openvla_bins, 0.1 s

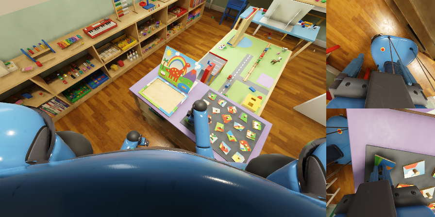R 204 89 806, 0 45 89, 39 -82 42, 12. L -169 266 823, 0 46 89, 99 10 -5, 94. Base. Camera 1580, 0 -46 -89

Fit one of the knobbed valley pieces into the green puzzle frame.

126 124 123 127 133 137 0 128 128 128 128 128 128 255 128 128 128
